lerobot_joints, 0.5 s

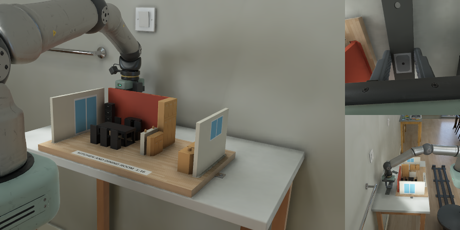R joints -15 71 6 42 -6 67 -67, 726 212 54, 1 -1 -100, 100 -6 1, 37. Torso joints 529. Base. Camera -236 -490 360, 85 46 -25, 49 -87 5
{"j1.pos": -15.3, "j2.pos": 71.4, "j3.pos": 5.7, "j4.pos": 42.0, "j5.pos": -6.3, "j6.pos": 66.6, "j7.pos": -66.7, "grip.pos": 34, "t1.pos": 528.7, "forward.pos": 0.0, "left.pos": 0.0, "turn_left.pos": 0.0}

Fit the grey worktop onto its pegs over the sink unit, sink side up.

{"j1.pos": -13.5, "j2.pos": 55.5, "j3.pos": 3.5, "j4.pos": 53.1, "j5.pos": -5.4, "j6.pos": 72.1, "j7.pos": -57.9, "grip.pos": 24, "t1.pos": 528.6, "forward.pos": 0.0, "left.pos": 0.0, "turn_left.pos": 0.0}
